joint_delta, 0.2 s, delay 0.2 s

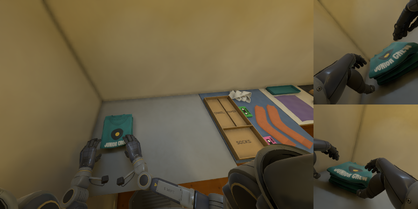R joints -9 -9 -53 82 -100 -40 124, 358 146 102, 56 50 -66, 76 -1 64, 73, tips 15 3 124, 21 91 126, 4 91 126, -13 91 122, -28 93 108. L joints 14 -36 18 104 110 -31 -110, 362 300 100, 64 3 -76, -77 1 -64, 73, tips 15 -3 124, 21 -91 126, 4 -91 125, -13 -91 122, -28 -91 109. Torso joints 682. Base. Camera 108 -10 740, 65 -9 -76, -14 -99 0

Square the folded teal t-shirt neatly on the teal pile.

R388517584526580479444501t500499501i500500500m500500500r500500500l500500500 L463489515528458531564501t500500501i500500500m499500500r500500500l500498500 B500500500
